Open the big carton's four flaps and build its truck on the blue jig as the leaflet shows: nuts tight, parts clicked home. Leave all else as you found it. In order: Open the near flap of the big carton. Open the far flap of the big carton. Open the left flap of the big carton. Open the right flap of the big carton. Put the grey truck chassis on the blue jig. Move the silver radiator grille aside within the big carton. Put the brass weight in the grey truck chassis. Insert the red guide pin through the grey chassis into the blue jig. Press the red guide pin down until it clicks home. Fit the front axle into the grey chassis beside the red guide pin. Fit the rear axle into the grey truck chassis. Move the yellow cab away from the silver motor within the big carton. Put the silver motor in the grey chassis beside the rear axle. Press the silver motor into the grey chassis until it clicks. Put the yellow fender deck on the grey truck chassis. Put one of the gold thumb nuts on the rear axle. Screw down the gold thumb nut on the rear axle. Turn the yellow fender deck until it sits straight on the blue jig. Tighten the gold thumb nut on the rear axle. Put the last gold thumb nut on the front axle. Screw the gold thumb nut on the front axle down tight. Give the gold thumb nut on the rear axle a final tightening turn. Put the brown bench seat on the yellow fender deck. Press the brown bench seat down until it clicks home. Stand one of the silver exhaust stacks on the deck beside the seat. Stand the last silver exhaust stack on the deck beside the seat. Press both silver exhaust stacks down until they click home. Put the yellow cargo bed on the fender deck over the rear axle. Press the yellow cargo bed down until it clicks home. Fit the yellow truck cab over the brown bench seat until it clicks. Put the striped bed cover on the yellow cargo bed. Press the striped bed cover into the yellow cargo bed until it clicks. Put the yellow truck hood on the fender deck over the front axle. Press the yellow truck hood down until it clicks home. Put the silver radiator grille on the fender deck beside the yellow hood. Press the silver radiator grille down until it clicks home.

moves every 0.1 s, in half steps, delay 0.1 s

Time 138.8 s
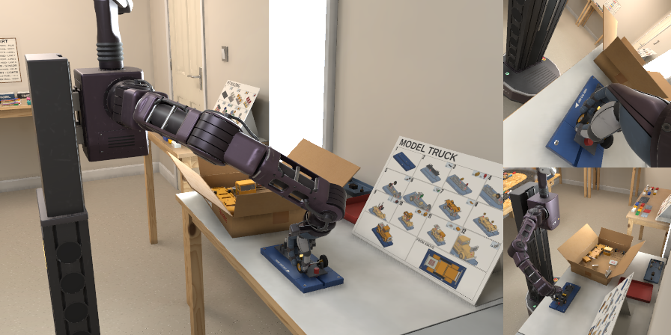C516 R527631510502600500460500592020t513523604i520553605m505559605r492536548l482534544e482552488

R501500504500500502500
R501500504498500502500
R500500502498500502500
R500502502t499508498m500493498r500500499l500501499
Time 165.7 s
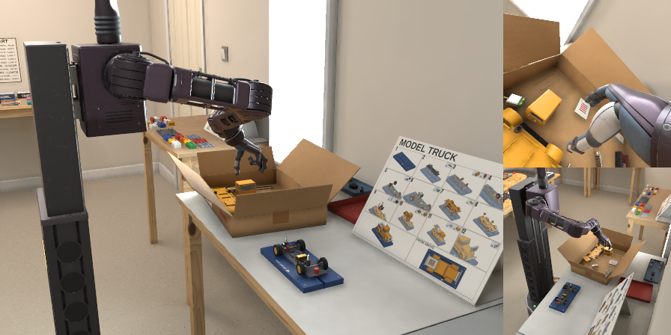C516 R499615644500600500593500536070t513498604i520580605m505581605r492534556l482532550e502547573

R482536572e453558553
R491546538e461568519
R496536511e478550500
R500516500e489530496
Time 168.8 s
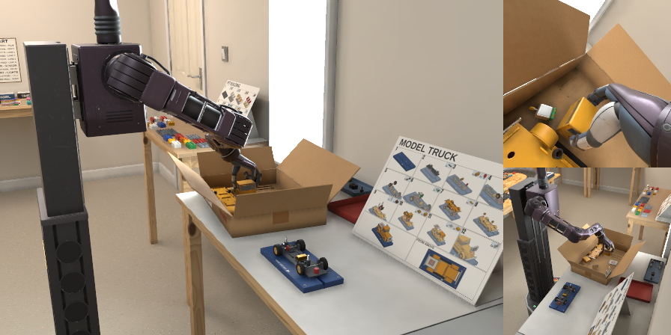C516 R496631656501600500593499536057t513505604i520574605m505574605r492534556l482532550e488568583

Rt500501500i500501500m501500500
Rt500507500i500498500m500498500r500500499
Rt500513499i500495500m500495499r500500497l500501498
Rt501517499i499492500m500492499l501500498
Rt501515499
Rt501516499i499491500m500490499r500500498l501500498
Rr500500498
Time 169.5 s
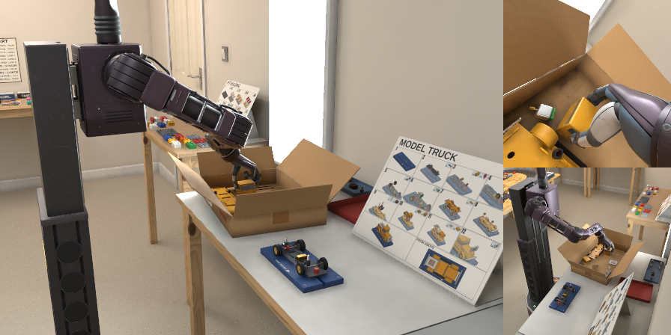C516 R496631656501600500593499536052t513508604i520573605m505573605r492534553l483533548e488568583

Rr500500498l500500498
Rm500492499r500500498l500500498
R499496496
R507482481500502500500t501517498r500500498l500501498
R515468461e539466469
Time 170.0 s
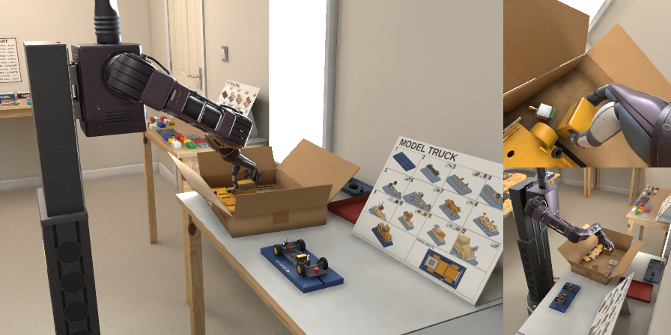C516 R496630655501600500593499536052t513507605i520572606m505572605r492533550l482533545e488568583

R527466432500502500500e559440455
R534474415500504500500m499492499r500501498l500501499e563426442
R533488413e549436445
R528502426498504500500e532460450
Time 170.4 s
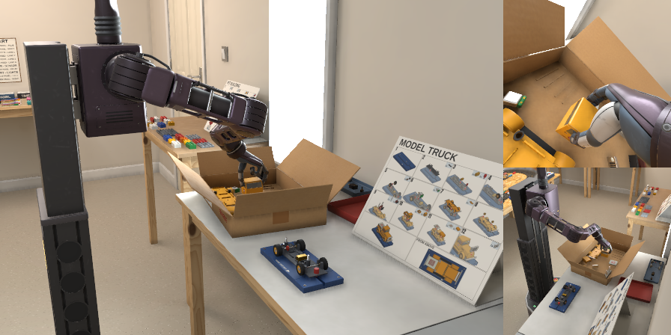C516 R502624641501600501594499534052t513508605i520572606m505572605r492534548l482534543e499558574

R514520455e513492469
R505532483r499501499e499512492
R500530498
R498520502
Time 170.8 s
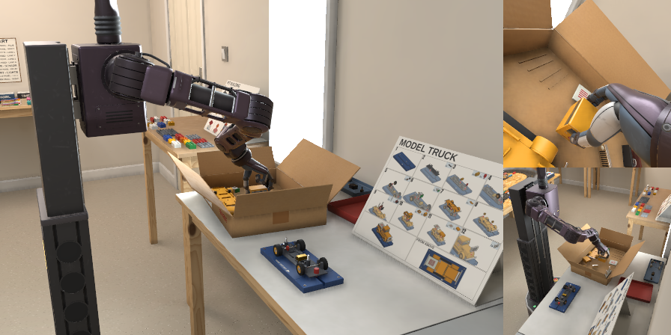C516 R505629633501600500594499533052t513508605i519572606m505572605r492535547l482535543e502555567

hold
R498502500
R498500500
hold
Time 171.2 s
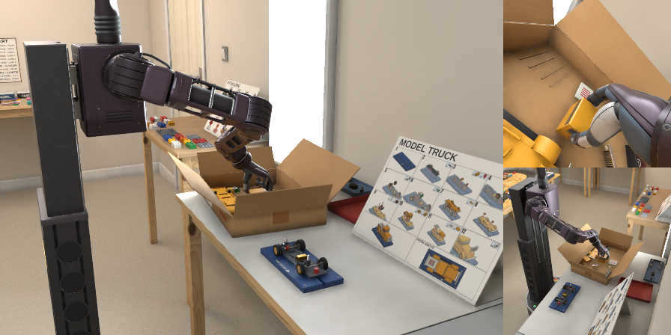C516 R505631633501600500594499533052t513508605i519572606m505572605r491535547l482535543e501557567

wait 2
Rt501512499i500494500m500494499r500501500
Rt500504500i500498500m500498500
Rt500499500i500501500m500501500r500499500
Rt500497500i500503500m500503500r500499500
Rt500495500i500505500m500505500
Rt500492500i500507500m500507500r500500503l500500502
Rt500494500i500504500m500504500r500499503l500499503
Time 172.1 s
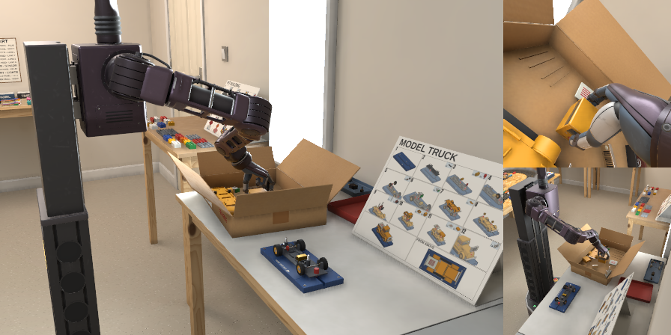C516 R505631633501600500594499533060t513504605i520577606m505576605r492535547l482535543e501557567

Rt500497500i500501500r500499506l500499505
Rl500499504
hold
Rr500500502
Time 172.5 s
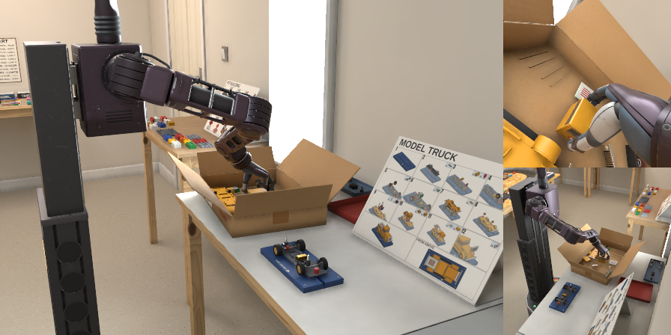C516 R505631633501600500594499533068t513499605i520579606m505580605r492534553l482533548e501557567

Rr500500502l500500501
R498498500
R498486500
R498474500l501500501
R498468500
R498472500
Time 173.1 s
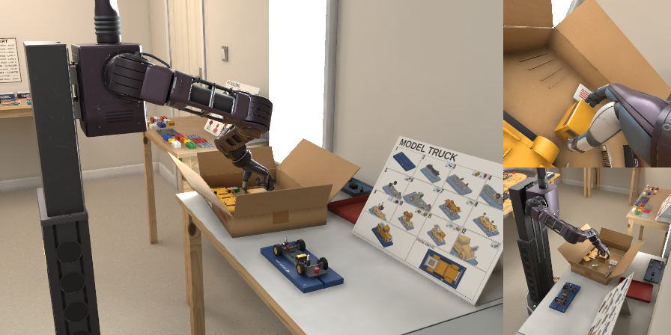C516 R505628633501600500594499533067t513499605i520579606m505580605r492533555l482533549e502555567

R498482500
hold
hold
hold
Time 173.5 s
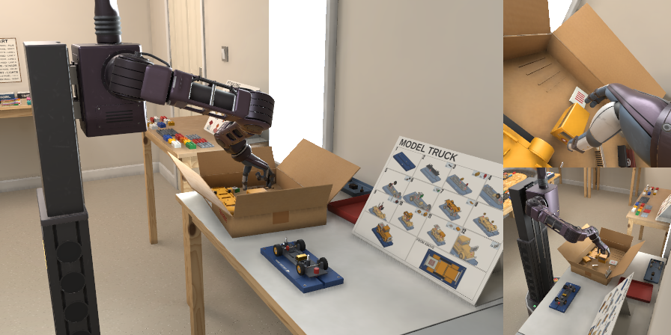C516 R505625633501600500594499533067t513499605i520579606m505580605r492534555l482533550e503553566

hold
hold
R496500503
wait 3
R489490520504498501500t500511500i500489500m501488500
R477482541509494503500t500512500e496492523
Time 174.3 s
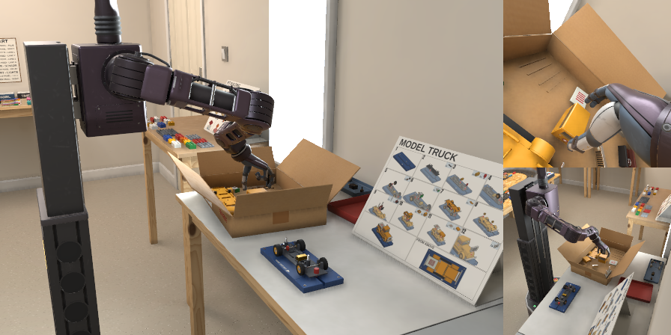C516 R505625633501600500594499533067t513499605i520579606m505580605r492534555l482533550e503553567

R464486563511490504500t500511500i500490500m500488500e489498539
R457496581513488506500t500510500i500491500e480510546
R453506590516488507500t500503500i500495500m500495500e471520554
R451510590517488507500t500503500i500495500m500496500e467522553
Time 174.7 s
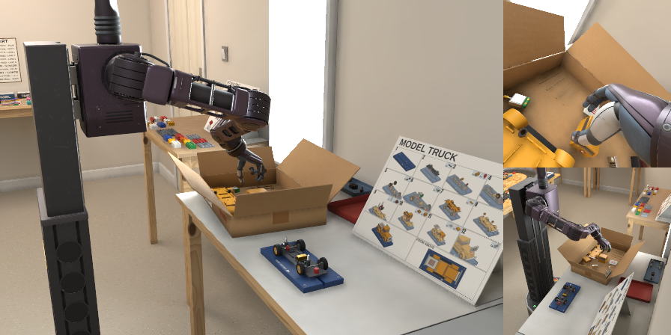C516 R499622645497600507592500538043t513512605i520567606m505567605r492534555l482533550e500554574

R453516588517488507500t500499500m500499500e462530549
R456520583516488507500t500508499i500494499m500497499r500500499e455548543
R465524565513490506500t500503500i500499500m500499500r500501500e457554524
R475528543509494505500t500509499i500496499m500495499r500500499l500500499e462550515
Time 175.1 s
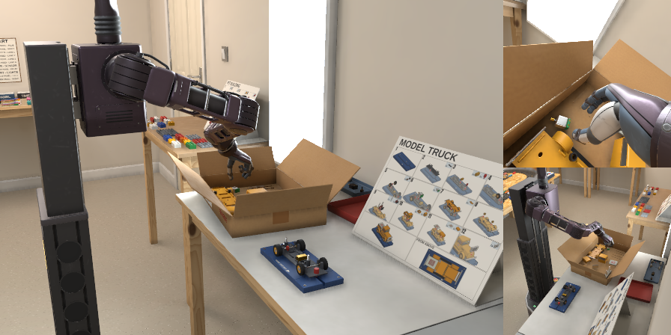C516 R489626664491598518589500546035t513514605i520561606m505564605r492534555l482533550e492560584

R488520522t500499500i500503500m500500501r500500501l500499500e474536505
Rt500498500i500502500e487522496
R498502500m500502500
Rm500501500e495514493
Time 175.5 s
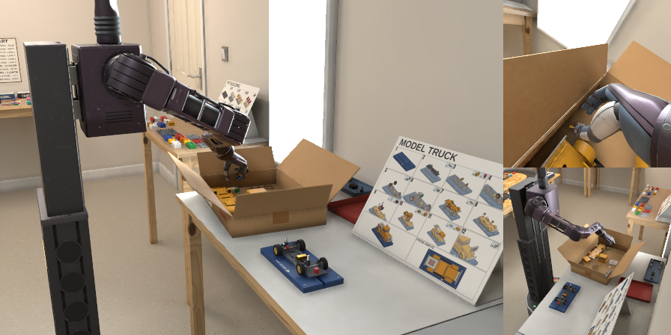C516 R486629670488597521587500549030t513519604i520561605m505561605r492534556l482533550e487568586

hold
hold
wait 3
R500500498
hold
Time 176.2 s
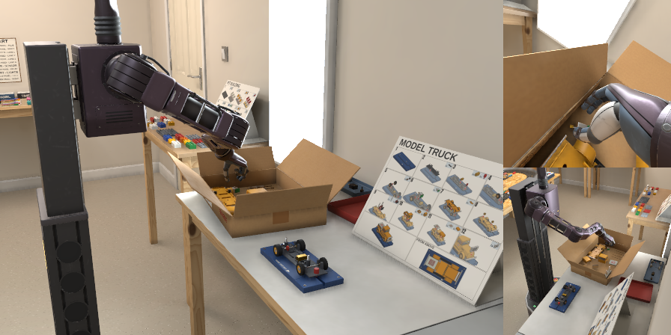C516 R486630670488597521587500549033t513517604i520562605m505563605r492534556l482532550e486570585

hold
hold
R502510498
R503522495e490518492
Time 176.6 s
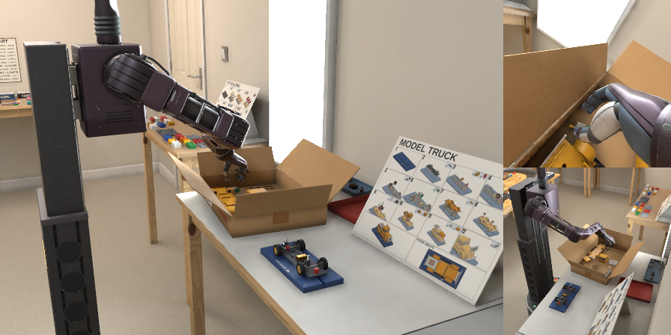C516 R486630670488597521587500549033t513517604i520562605m505563605r492534556l482532550e486570585

R501530496502500498500e482532489
R500532498e476534492
R500524500e479526496
R498514500500500500500e485518497
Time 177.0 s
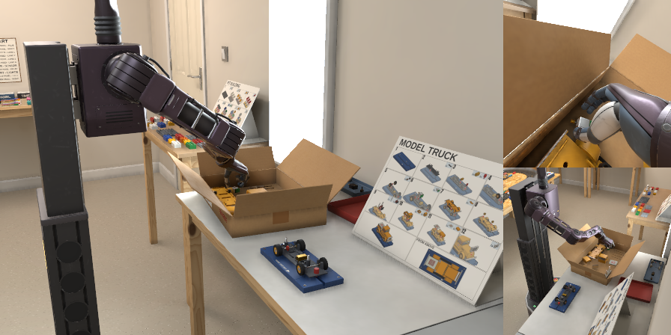C516 R487636669489597522587499549033t513517604i520562605m505563605r492534556l482532550e483575583

R498506500e493510497
R500504500
R504500501
R504500501
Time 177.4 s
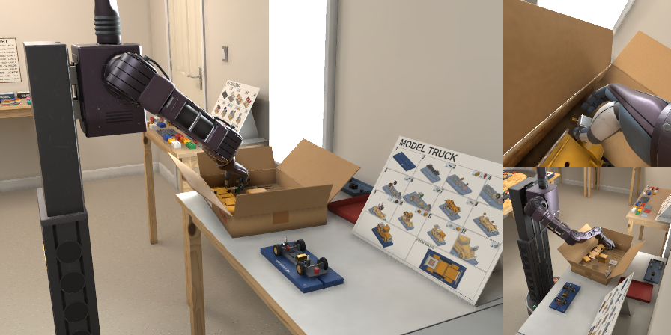C516 R487638669489597522587499549033t513517604i520562605m505562605r492534556l482532550e481577583

R508498501
R512498500
R516500497
R517500495
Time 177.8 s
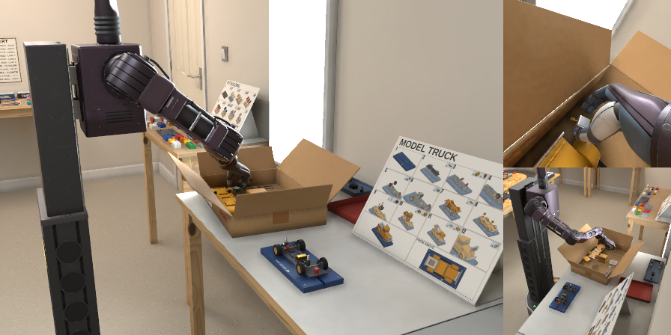C516 R489637669489597522587499549033t513516604i520562605m505562605r492534556l482532550e481577583

R517500495
R518500497
R514500498
R510498498
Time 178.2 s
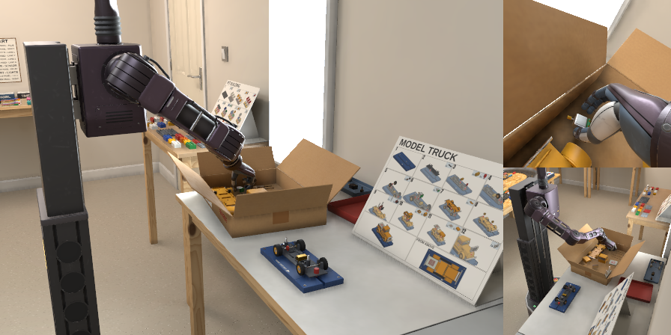C516 R493638668489597522587499549033t513516604i520562605m505562605r492534556l482532550e482576582

hold
R500496500
R496490499
R494482499500498500500
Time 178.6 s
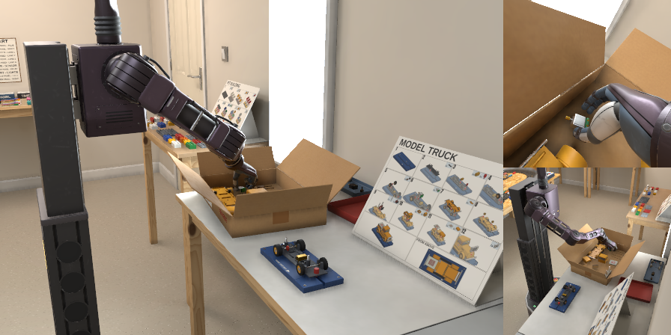C516 R494637668489597522587499549033t513516604i520562605m505562605r492534556l482532550e483576582

R493476497498492498500
R497474496495486497500
R501476494493480495500
R501482494491476495500
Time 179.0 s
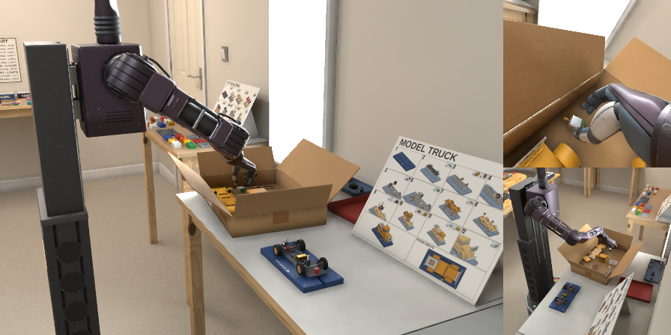C516 R493632668489598519584499555033t513516604i520562605m505562605r492534556l482532550e486574581

R499490496493482497500
R500496498
hold
hold
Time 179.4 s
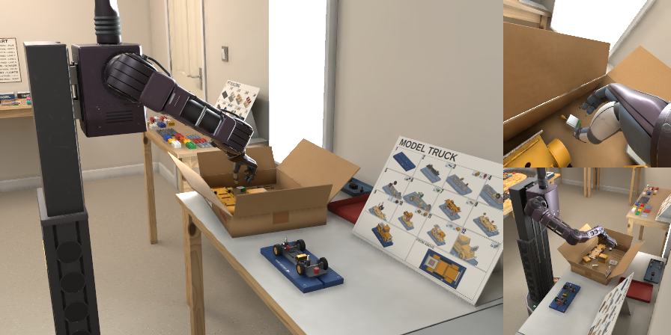C516 R494630667489598514578500563033t513516604i520562605m505562605r492534556l482532550e488571580

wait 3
R496500503495498497500m500499500
R495504505493496493500
R493516505490496492500e481510518
R493526505490498492500e475516519
R495520505
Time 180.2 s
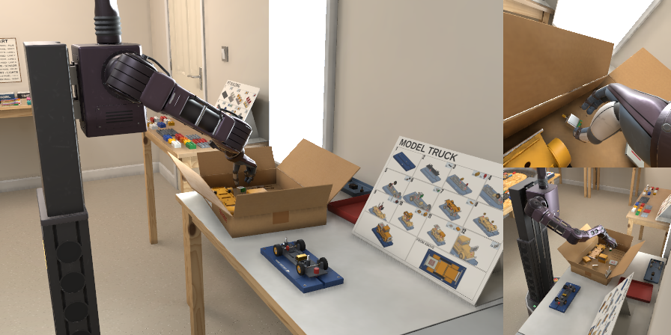C516 R493632667492599510577500564033t513516604i520562605m505561605r492534556l482532550e486572582

hold
hold
hold
R500496498
R498482500e500484500
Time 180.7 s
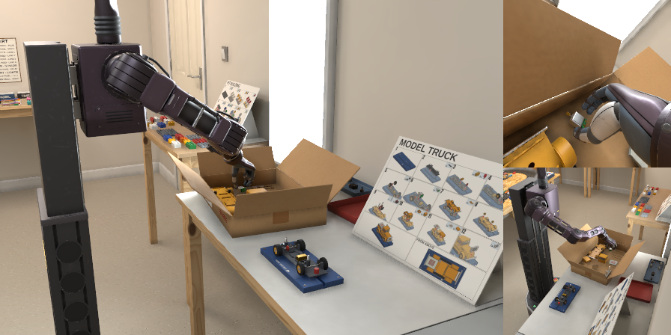C516 R493635668494600507576500564033t513516604i520562605m505561605r492534556l482532550e484573584

R498464500e500466500
R498452500e502454500
R498450498e504454497
R498450498e502456500
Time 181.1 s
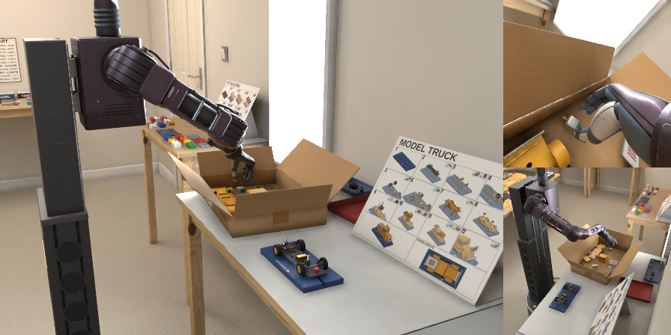C516 R493628668495600507576499564033t513516604i520562605m505561605r492534556l482532550e485567584

R500456500e500458500
R500466500e496460503
R498482500e494474503
hold
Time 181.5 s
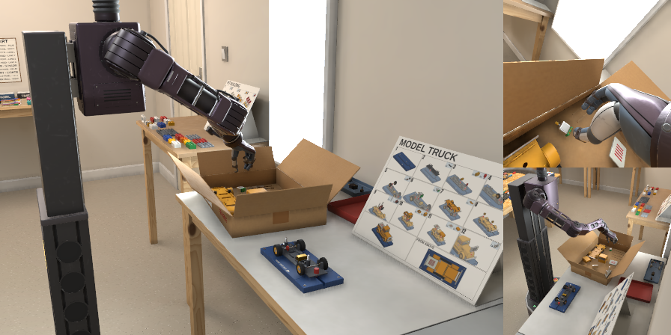C516 R493619668495600507576500564033t513516604i520562605m505561605r492534556l482532550e485558583

hold
hold
hold
hold
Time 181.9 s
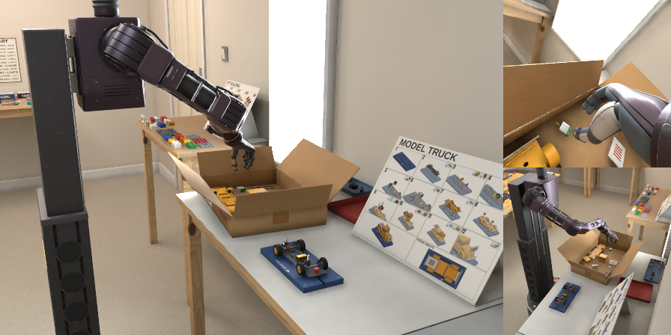C516 R493619668494600507576500564033t513516604i520562605m505561605r492534556l482532550e484557584

R496524503495498495500
R493550505490496492500e459524523
R491558508488496492500e450528527
R493552505491498494500e458520526
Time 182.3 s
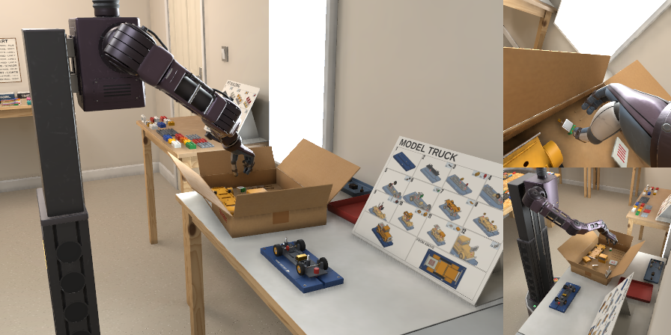C516 R492625668498600503575500566033t513516604i520562605m505561605r492534556l482532550e480559586

R496532503e476508516
R498512500
R500502498
hold
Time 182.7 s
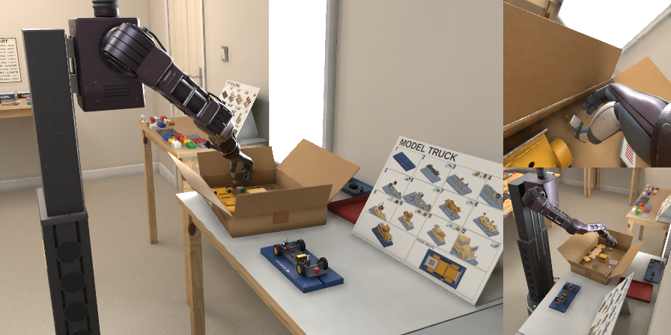C516 R492631669500600500575500566033t513516604i520562605m505561605r492534556l482532550e475562590

hold
R498500500
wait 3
R498502500
R498508500
R496516501
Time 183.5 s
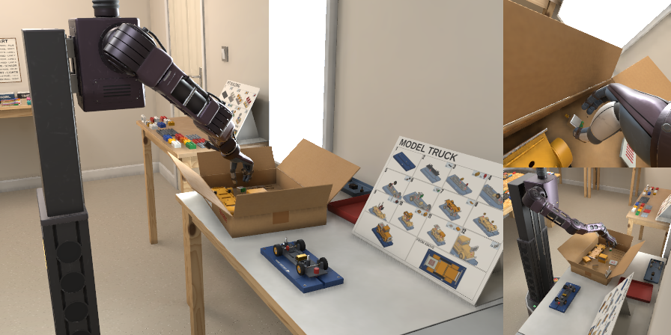C516 R492631668500600500575500566033t513516604i520562605m505561605r492534556l482532550e474562590

R496522499
R498522498
R498520500
R500512500
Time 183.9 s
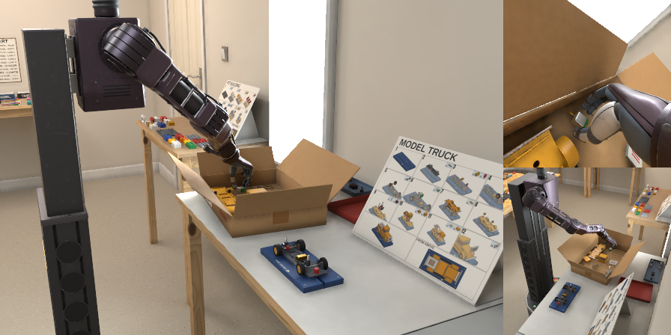C516 R492635668500600500575500566033t513516604i520562605m505561605r492534556l482532550e472563591

hold
hold
Rt500505500i500495500m500495500
hold
Rt500505500i500495500m500495500
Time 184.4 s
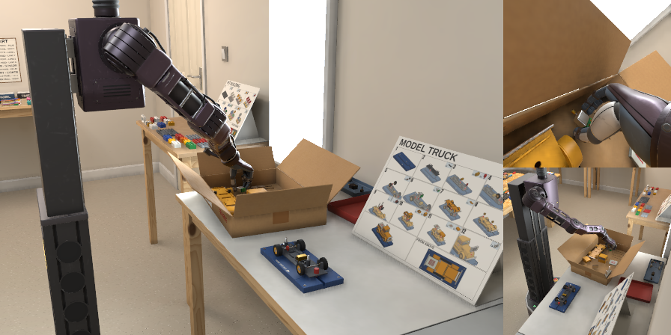C516 R492637668500600500575500566031t513517604i520561605m505561605r492534556l482532550e470563592

Rt500504500i500495500m500494500
Rt500504500i500495500m500495500
Rt500504500i500495500m500494500
Rt500499500i500495500
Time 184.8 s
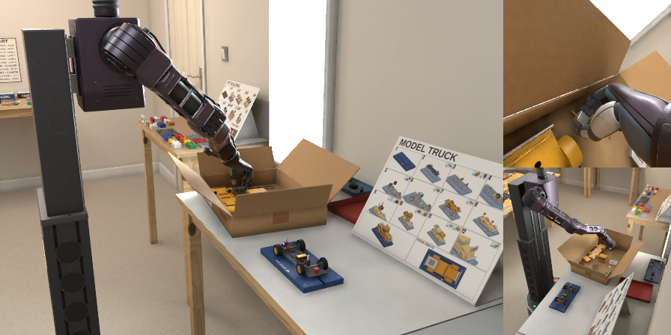C516 R492637668500600500575500566019t513523604i520554605m505554606r492534556l482532550e470563592

Rt500503499i500498499m500498499r500500499
Rt501509498i500497499m500496498r500500498l500501499
Rt501516496i499496498m500495497r500500497l501500498
Rt501515496
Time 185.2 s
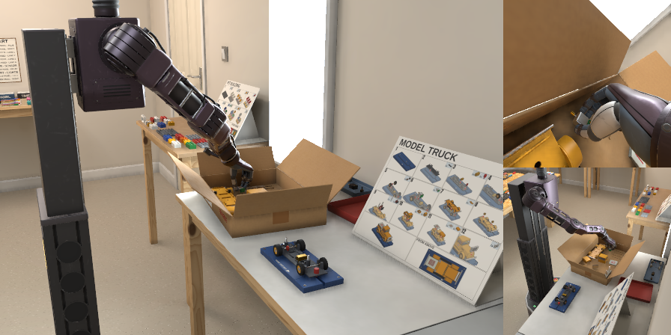C516 R492637668500600500575500566017t513522604i520552605m505552606r492534555l482533550e470563592

Rt501515496i499493498m499493497r500500497l501500498
Rt501514496l500500498
Rt501513496r500500498
Rr500500498l500500498
hold
R499484494r500500498l500501498
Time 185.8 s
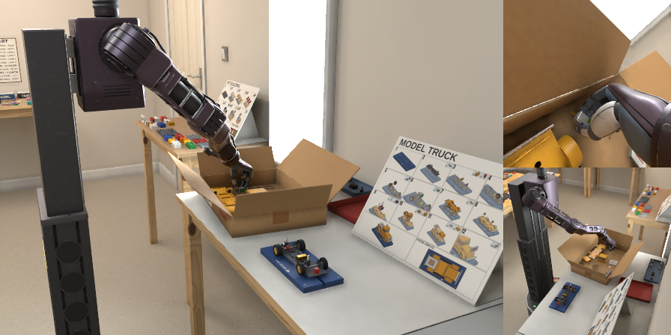C516 R492637668500600500575500566015t513524604i520552605m505552605r492533551l482533546e470563592

R503458483
R510444456500502500500
R519448424500506500500t501514496r500501498l500501499e572494412
R525456402500506500500e569494398
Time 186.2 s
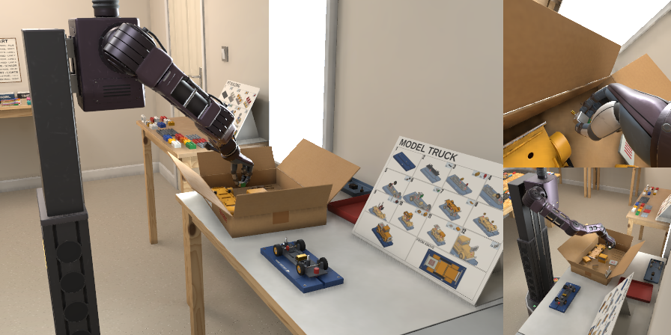C516 R492630665500600500575500566015t513524604i520552605m505552605r492533549l482534544e478563585

R526460396500506500500e559492396
R524462396498508500500e549488398
R524462396498508500500e541484401
R524462396498506500500r499501499l500501499e535480398
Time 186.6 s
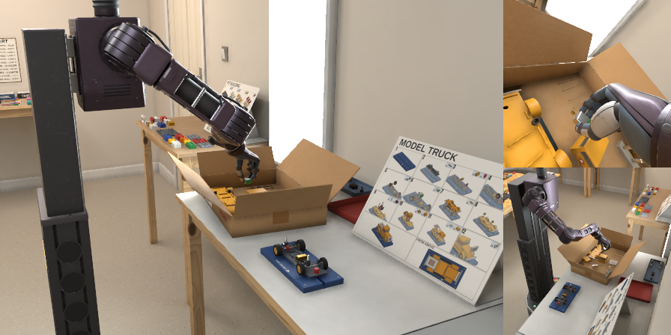C516 R498622644501600500578499562015t513524604i520552605m505552605r492534548l482534544e490561564

R524462396498506500500e527476398
R524462396498508500500e521470399
R524462396500508502500e514466398
R526462396500508502500e508462397
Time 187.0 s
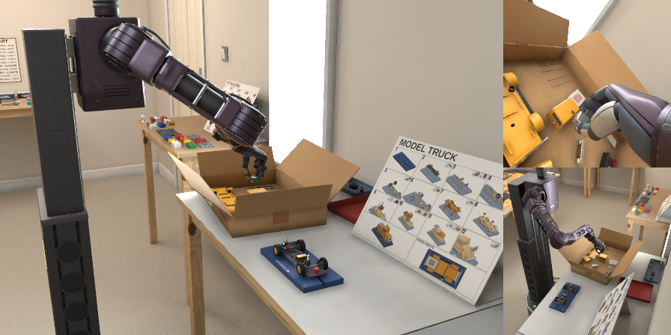C516 R503614623501600500581499558015t513524604i520552605m505552605r491535547l482535543e496557543

R527462398498506500500e500458398
R525464398498506500500e493454402
R523462399498506500500e487450401
R523464399498508500500e479450404
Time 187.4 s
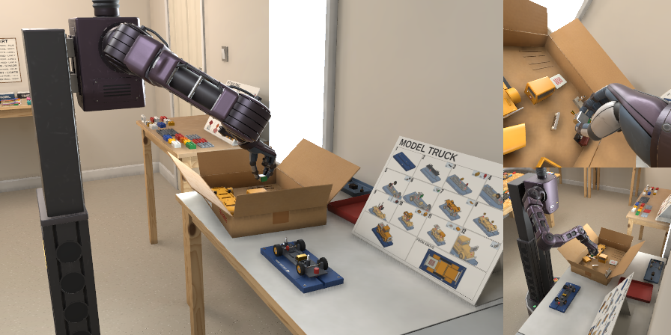C516 R509606601500600500584500554015t513524604i520552605m505552605r491535547l482535543e497548522

R525470398498508500500e471448406
R526478394500508500500e461446407
R526486394500506500500
R524496394500506500500
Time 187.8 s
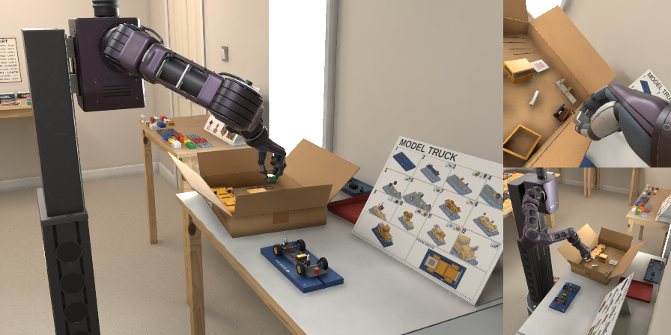C516 R514600579500600500587500550015t513524604i520552605m505552605r491535547l482535543e491537502

R524508394498508500500
R524518396498508500500
R526526396498508500500
R525534400500506500500
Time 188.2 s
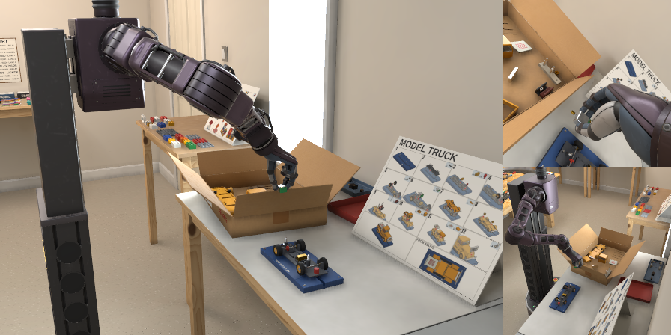C516 R520601557500600499589500545015t513524604i520552605m505552605r491535547l482535543e480529488

R523538402500506500500
R520548417500506500500
R514562443
R507572470500502500500
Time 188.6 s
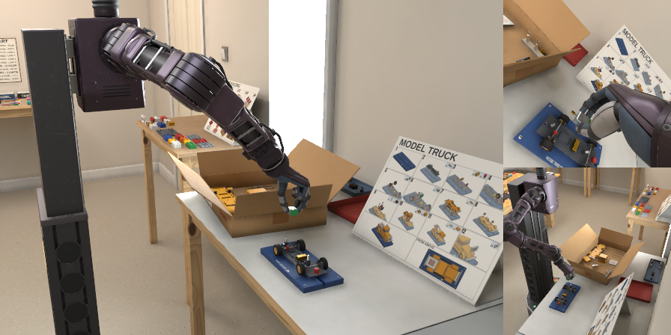C516 R525609536500600500591501541015t513524604i520552605m505552605r491535547l482535543e474525482

R502576489
R500570500
R498556502
R498538502e509522515
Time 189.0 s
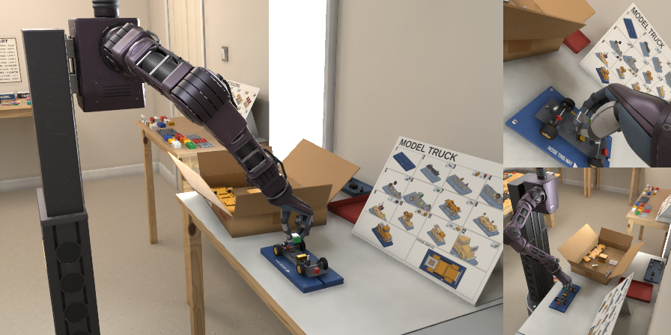C516 R526624532499600500591501541015t513524604i520552605m505552605r491535547l482535543e476533485

R498518502
R500504502
hold
hold
